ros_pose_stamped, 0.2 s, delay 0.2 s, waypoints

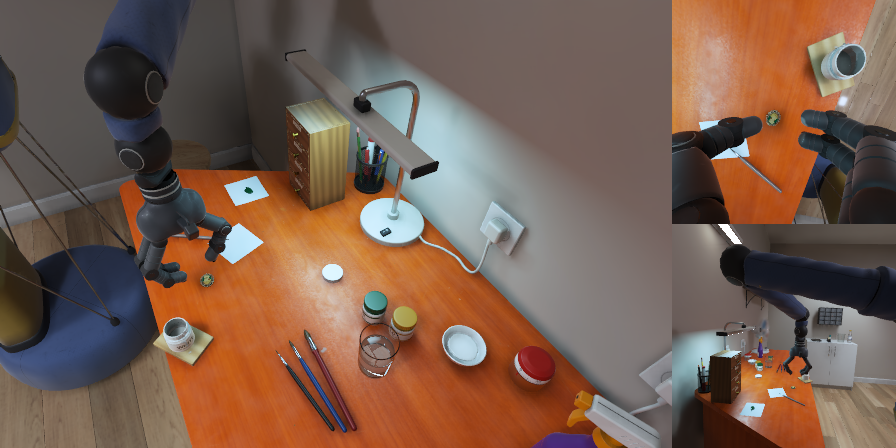R 411 -632 832, 3 -9 -100, -98 -18 -2, 45, tips 0 -38 163, 15 29 160, -15 29 160. Camera 396 -1162 1441, 37 59 -72, 87 -49 4
pose: {position: {x: 0.4113, y: -0.6325, z: 0.8319}, orientation: {x: 0.767, y: -0.640, z: 0.042, w: 0.025}}
gripper: {position: 0.0446}
thumb: {thumb_x: 0.0000, thumb_y: -0.0381, thumb_z: 0.1635}
index: {index_x: 0.0152, index_y: 0.0289, index_z: 0.1605}
middle: {middle_x: -0.0152, middle_y: 0.0292, middle_z: 0.1603}

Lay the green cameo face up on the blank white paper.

pose: {position: {x: 0.4255, y: -0.6175, z: 0.7969}, orientation: {x: 0.747, y: -0.665, z: 0.004, w: 0.001}}
gripper: {position: 0.0387}
thumb: {thumb_x: 0.0000, thumb_y: -0.0350, thumb_z: 0.1620}
index: {index_x: 0.0152, index_y: 0.0243, index_z: 0.1589}
middle: {middle_x: -0.0152, middle_y: 0.0245, middle_z: 0.1588}
